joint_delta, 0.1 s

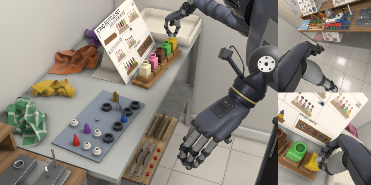R joints -44 24 81 79 60 -59 -23, 8 -759 135, 0 0 -100, 56 -83 0, 11, tips 15 30 124, 24 55 126, 6 57 125, -10 43 56, -22 41 51. L joints 79 53 -58 124 63 -97 61, 498 202 437, 0 0 -100, -100 0 0, 96, tips 15 12 123, 21 -106 124, 4 -106 125, -13 -107 122, -28 -104 102. Torso joints 888. Camera 856 610 997, -34 -71 -62, -90 44 0

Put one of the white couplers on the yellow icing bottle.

R499501501499501498500502t500498500i500502500m501502500r500499500l500500500 L501499500500500499500500
